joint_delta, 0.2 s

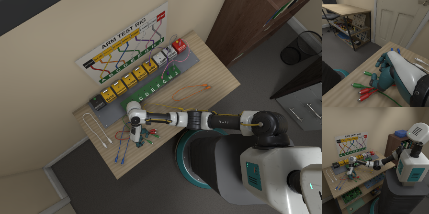R joints 39 10 70 57 -106 -36, 509 -151 47, -45 28 -85, 53 85 0, 11, tips 17 28 107, 18 66 108, 6 43 74, -10 41 66, -21 39 60. Torso joints 312. Base. Camera 432 -136 1096, -2 -19 -98, -100 4 1

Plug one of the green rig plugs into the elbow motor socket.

R480494512494509496499t500500500i500499500m499500500r500500500l500500500 B500500500
